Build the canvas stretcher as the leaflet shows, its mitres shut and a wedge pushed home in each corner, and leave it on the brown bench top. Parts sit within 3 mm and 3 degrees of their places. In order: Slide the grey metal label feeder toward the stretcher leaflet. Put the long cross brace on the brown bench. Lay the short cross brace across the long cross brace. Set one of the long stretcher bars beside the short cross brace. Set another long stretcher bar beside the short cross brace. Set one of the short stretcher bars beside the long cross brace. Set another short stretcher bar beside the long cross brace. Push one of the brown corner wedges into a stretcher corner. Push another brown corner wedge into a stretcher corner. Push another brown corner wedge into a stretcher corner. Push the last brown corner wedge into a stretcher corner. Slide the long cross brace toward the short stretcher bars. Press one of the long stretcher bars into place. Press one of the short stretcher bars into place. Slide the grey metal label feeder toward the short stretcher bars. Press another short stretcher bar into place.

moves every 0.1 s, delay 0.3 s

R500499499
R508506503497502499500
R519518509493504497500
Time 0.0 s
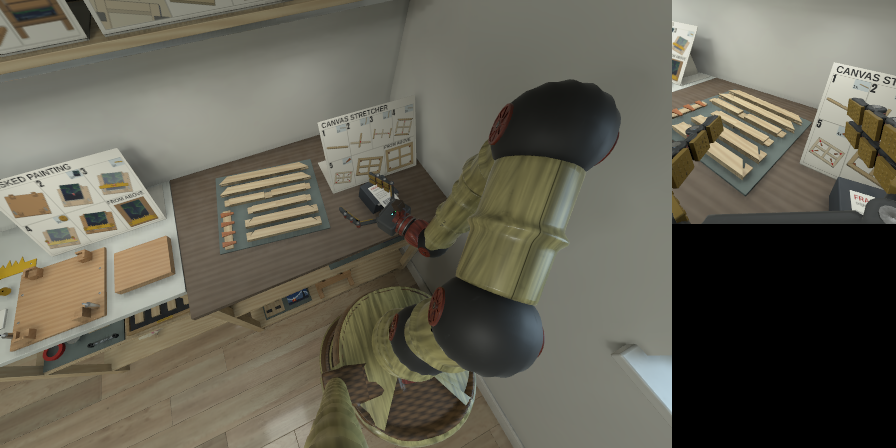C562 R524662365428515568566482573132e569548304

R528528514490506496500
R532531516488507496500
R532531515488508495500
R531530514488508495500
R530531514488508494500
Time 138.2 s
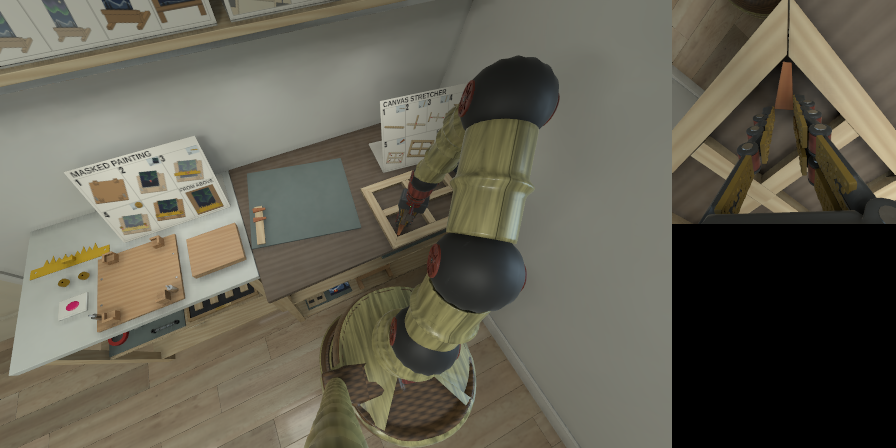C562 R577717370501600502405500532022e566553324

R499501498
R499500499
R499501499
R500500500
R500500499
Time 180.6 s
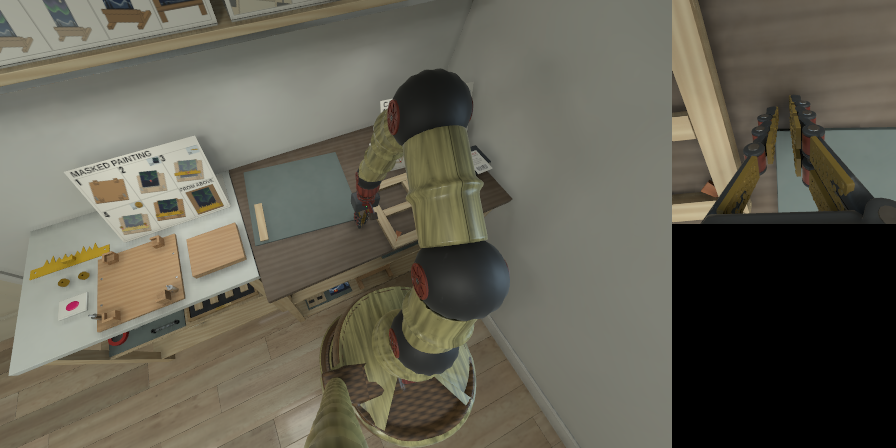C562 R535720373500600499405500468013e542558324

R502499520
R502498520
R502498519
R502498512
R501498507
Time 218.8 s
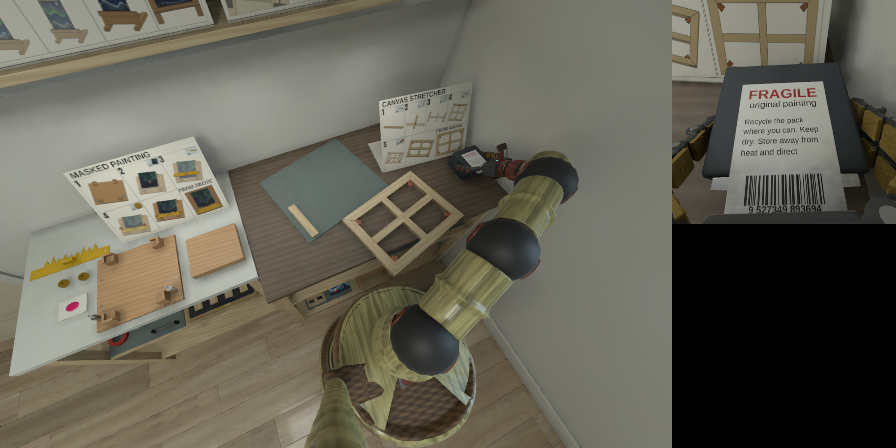C562 R657716445468560573591500541132e622609333

hold
hold
hold
hold
hold
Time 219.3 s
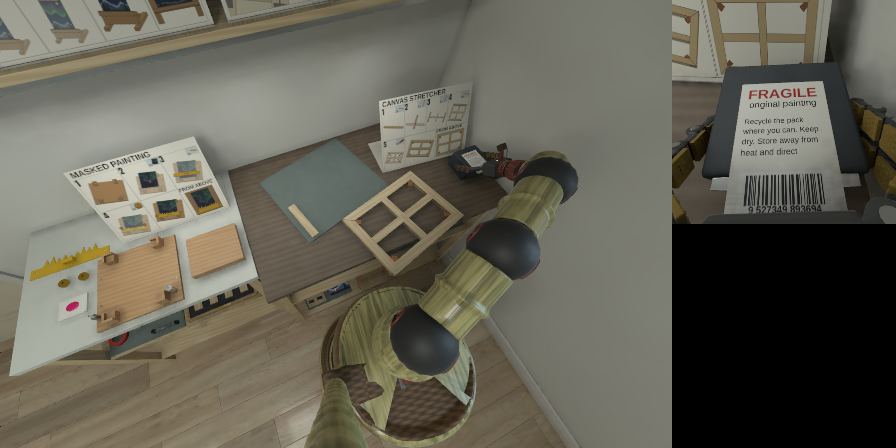C562 R657716445468560573591500541130e622609333

hold
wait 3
R495498497
R491498494500499500500
R482498489500497500500
R474498483500495500500
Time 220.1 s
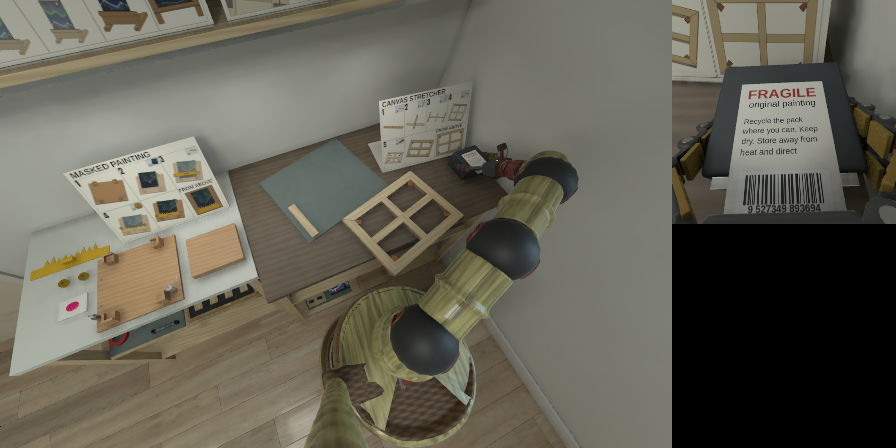C562 R658716445468560573591500541120e622609333

R469498480500493500500
R470498480500493500500
R472498482500493500500
R473498482500493500500
R473498482500493500500
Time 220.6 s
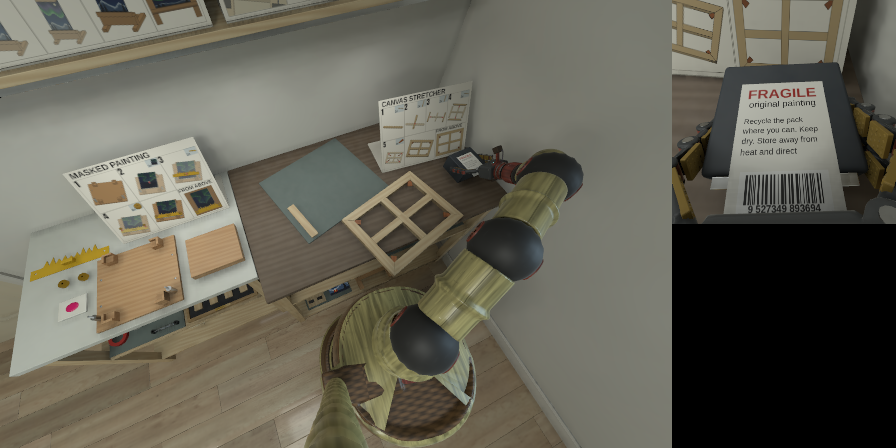C562 R650716440464560571589500545120e620604332

R472498481500494500500
R472498481500494500500
R472498481500493500500
R472498481500493500500
R473498482500494500500
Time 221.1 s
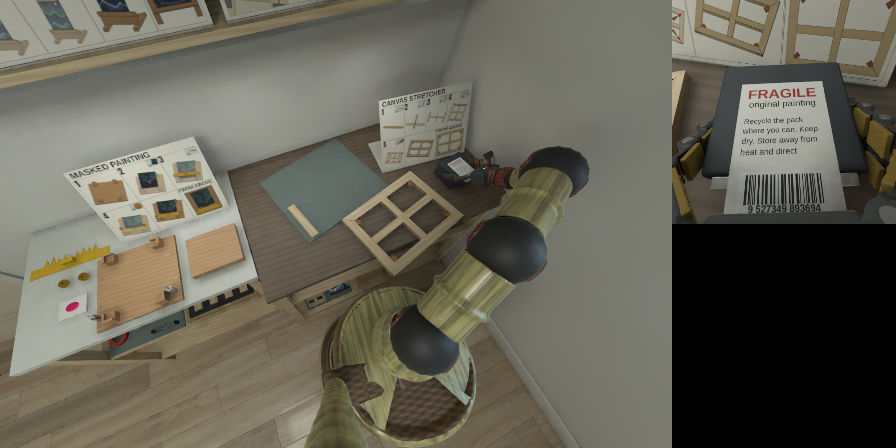C562 R638716432458560567584500553120e617599330

R477498485500495500500
R483498489500496500500
R489498493500497500500
R493498494
hold
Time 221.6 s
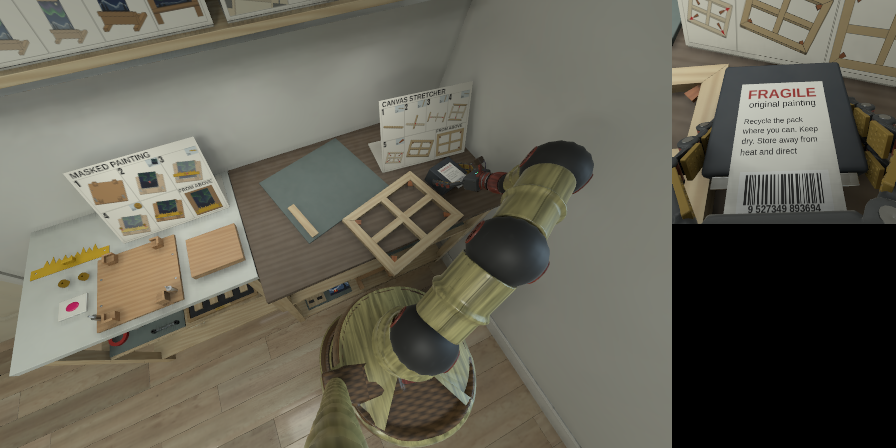C562 R627716425452560563580500561120e614594329

R495498496
hold
hold
R494498495
R493498494
R493498494
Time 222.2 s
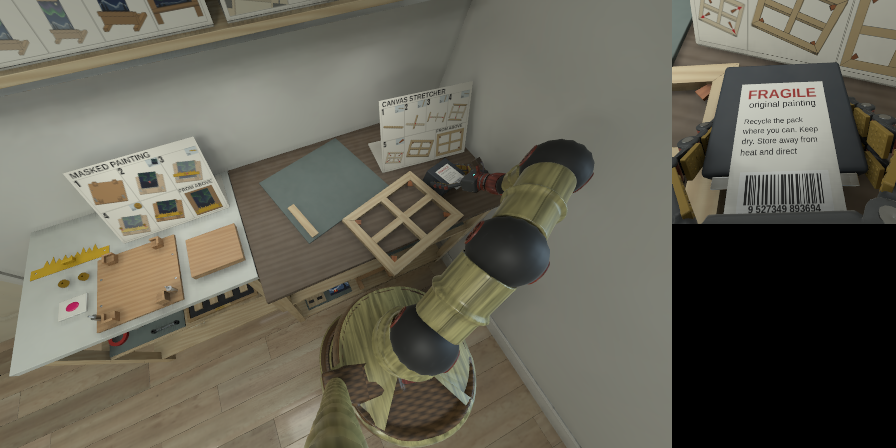C562 R624716423451561562578500562120e613593329

hold
R497498498
R499498499500499501512
hold
hold
hold
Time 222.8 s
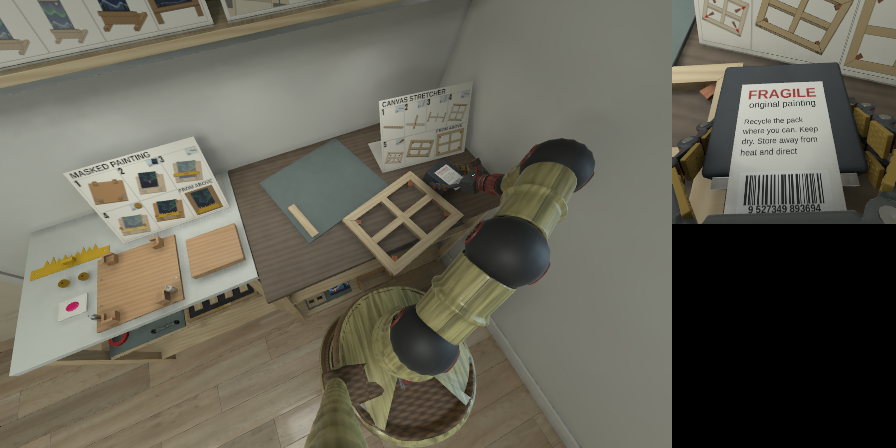C562 R623716423451561562578500562120e613592329

hold
hold
hold
hold
hold
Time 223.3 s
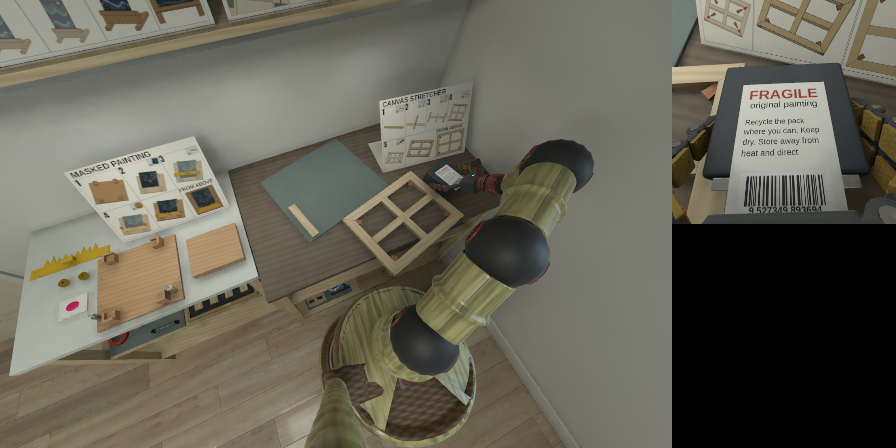C562 R624716423450560562578500563132e614593329

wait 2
R499492499
R499484499
R499468499
R497456497500500499500
R490454492499500497500
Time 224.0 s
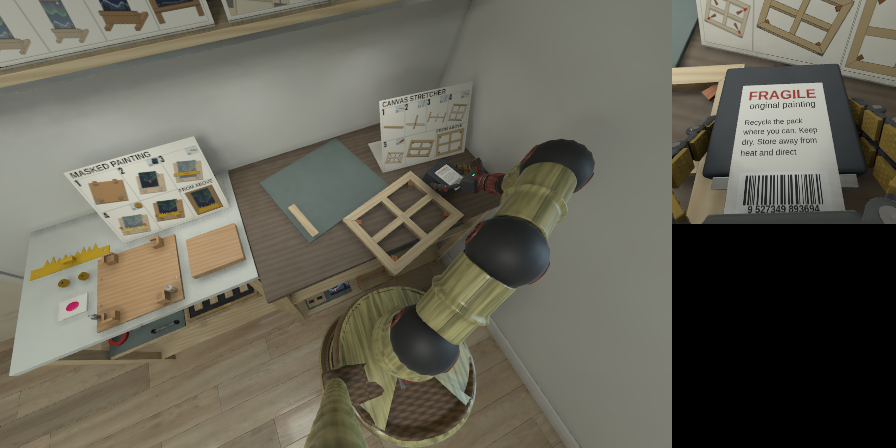C562 R624715423450560562578500563132e614593329

R479462484496500495460
R463477473493502491460
R452486465490504488460
R444494460488508486500
R444495460488513486460
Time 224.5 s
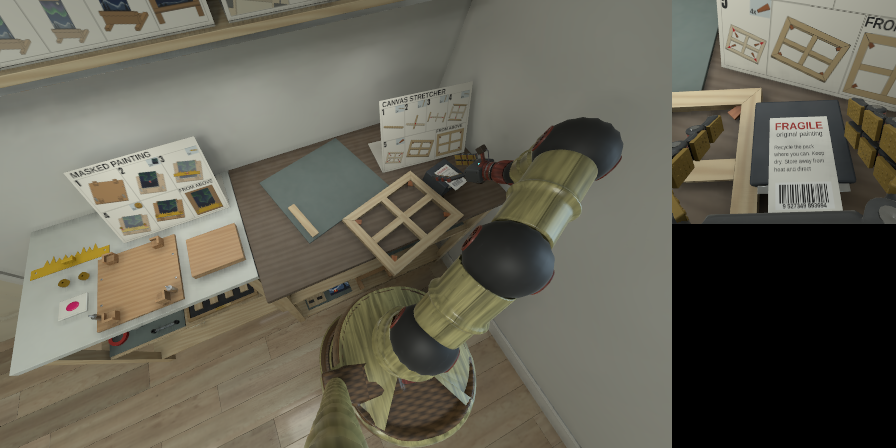C562 R619697419453565561578498562132e607576324

R445498461487520487460
R447499462486525489460
R449501463485528490460
R450502464485529491460
R451503466486529493460
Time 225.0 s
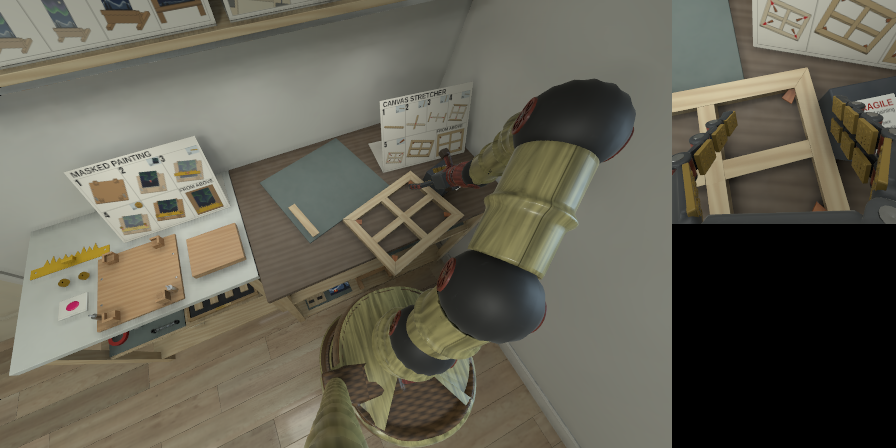C562 R593694401484583554590490542103e581553311

R452505467486528494460
R452507465487528496460e460488525
R449510461488530498460e458500515
R445510457492532500460e459505508
R446510457496532500500e460507507
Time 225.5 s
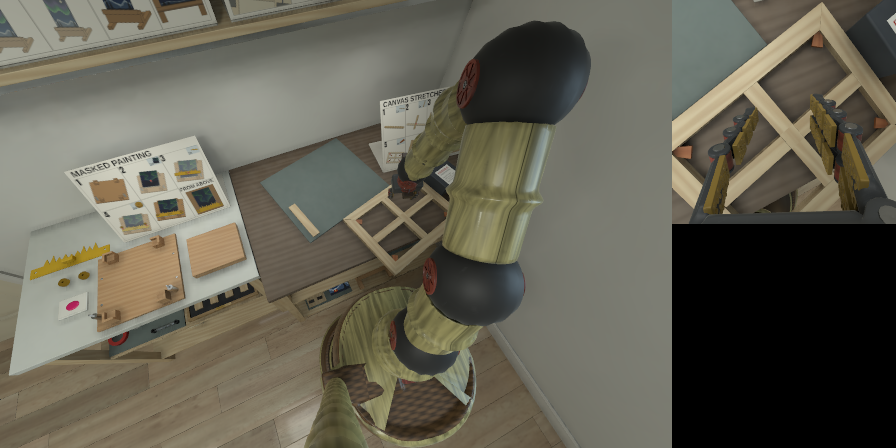C562 R570694385518593533598482498057e557539311

R446512458498532500500e460509507
R447515459499532501500e460511507
R448517461499532501500
R451518462499532501500
R464524471499524501500
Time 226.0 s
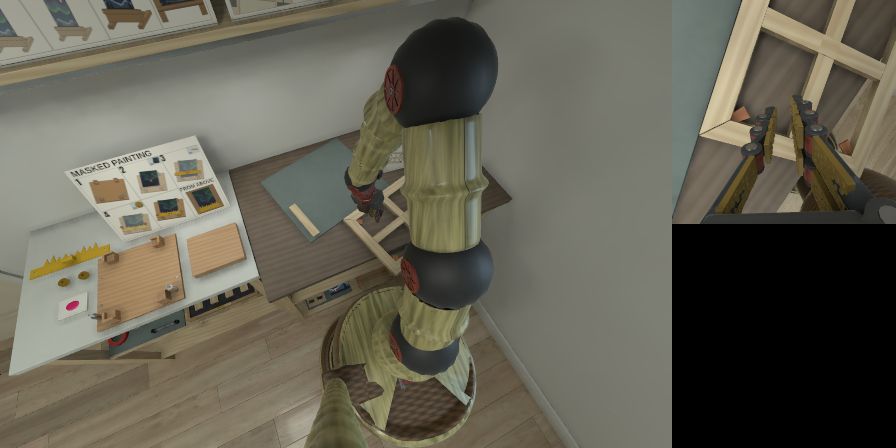C562 R543700365531594512583479449013e537539313

R480530483499513502500
R493525493
R499512498
hold
hold
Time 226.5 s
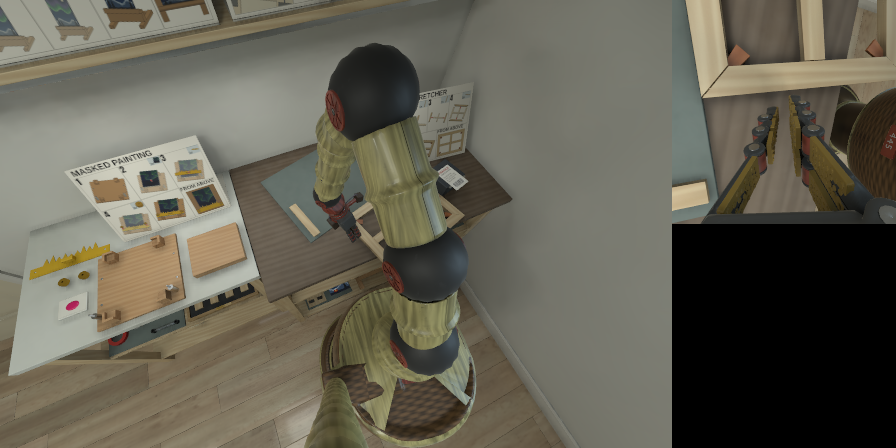C562 R526712351532595499558479421012e521547317

hold
hold
hold
R502499501
hold
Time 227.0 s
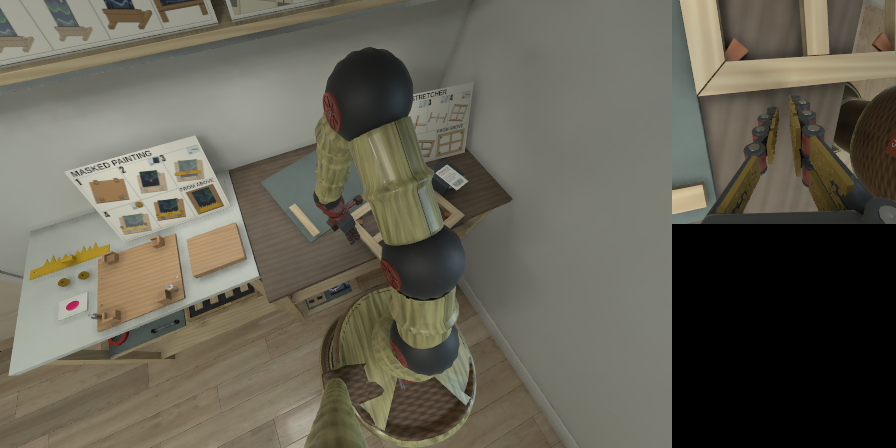C562 R525713351531595499558480421012e520549319

R502499500
hold
hold
R501508501501500500500
R501516502
R502515502
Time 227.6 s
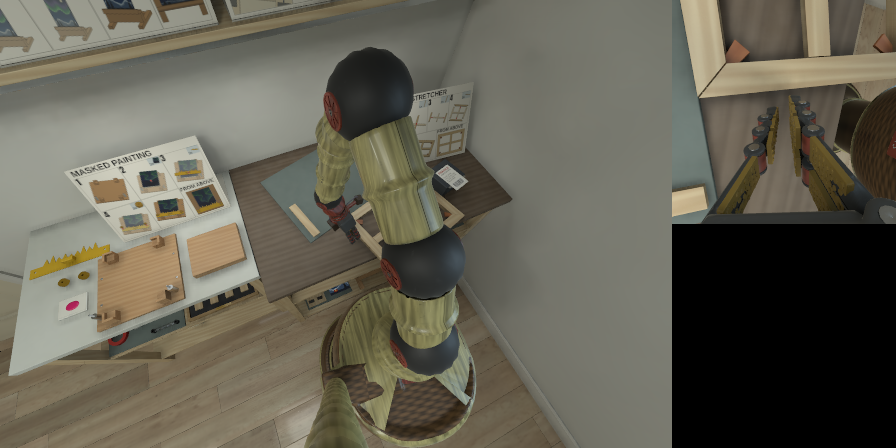C562 R525713351531595498558480421012e520549319

R503506502
R504500501
R504499501
R503499501
R502499501
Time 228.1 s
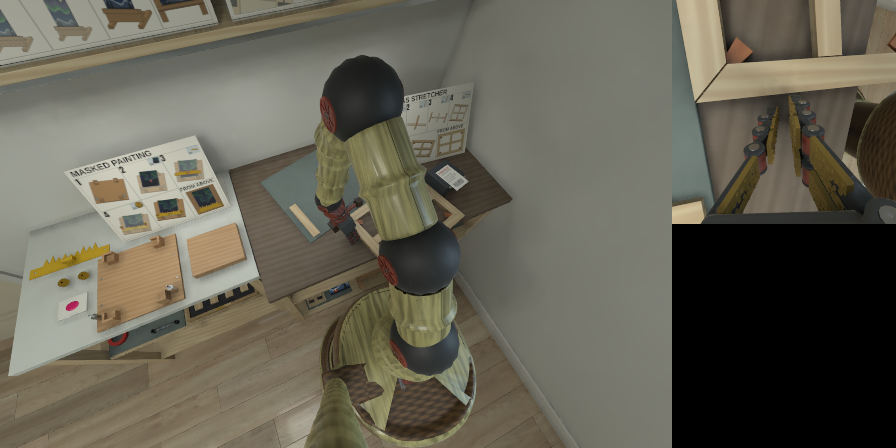C562 R526719352532595499558480421012e519553323

hold
hold
R499498498
R497494495
R497478495
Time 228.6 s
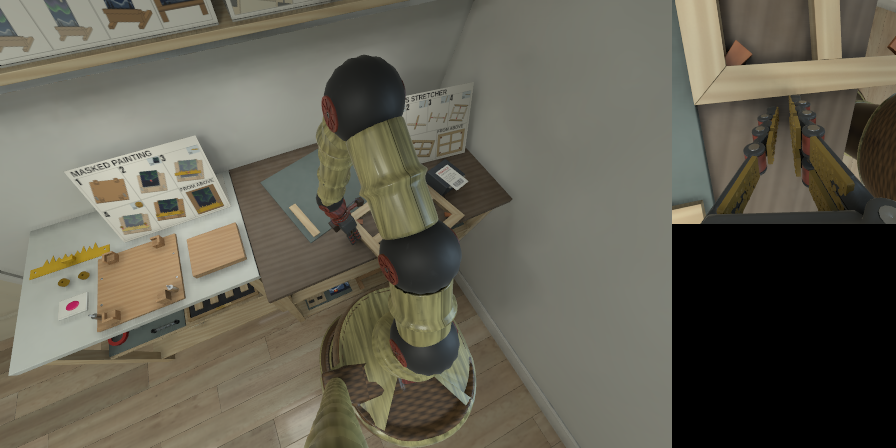C562 R527719353531595499558480421012e519553324

R501461497500498500500
R515455498502490500500
R530459497504481499538
R544465497506472499500
R550469498506467499500
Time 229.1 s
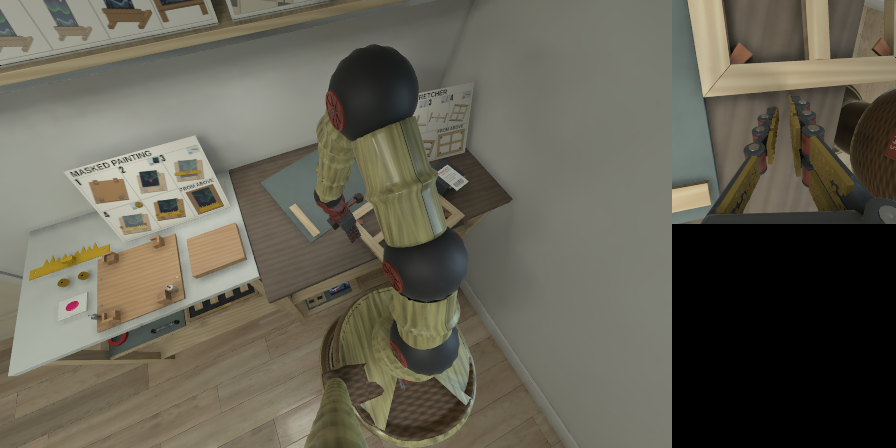C562 R526709352531595500560481422012e521548317

R554471497507465500500
R553471497507465501500
R549473497507468502500
R545476497506471502500
R541478498505473502500
